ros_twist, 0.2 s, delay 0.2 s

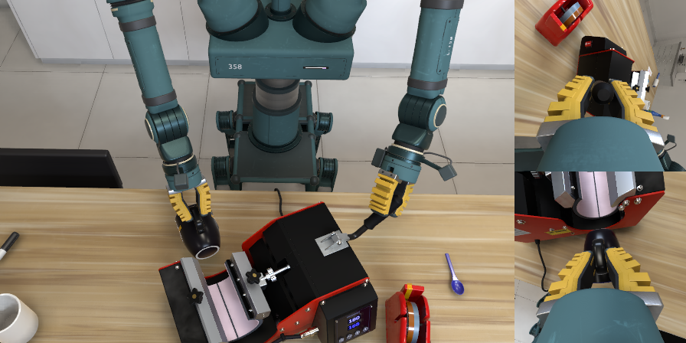R 622 -183 922, 51 23 -83, 41 -91 0, 12. L 648 197 989, 68 -29 -67, 32 -71 63, 18. Camera 1109 -41 1735, -59 -1 -81, -2 100 0

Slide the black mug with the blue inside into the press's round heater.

right_twist: {linear: {x: 0.095, y: 0.039, z: 0.001}, angular: {x: 0.03, y: -0.13, z: 0.00}}
right_gripper: {position: 0.006}
left_twist: {linear: {x: 0.000, y: 0.001, z: 0.000}, angular: {x: 0.00, y: 0.00, z: 0.00}}
left_gripper: {position: 0.004}
